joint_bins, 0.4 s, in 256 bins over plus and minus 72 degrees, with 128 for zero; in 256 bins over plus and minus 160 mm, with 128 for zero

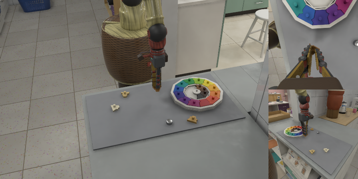R joints 22 12 37 101 -1 29 -88, 482 -183 98, 0 -1 -100, 92 -40 0, 9. Torso joints 316. Base. Camera 1355 -892 922, -67 44 -60, 58 81 -6

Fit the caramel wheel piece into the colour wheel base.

105 130 127 125 128 129 142 12 128 128 128 128
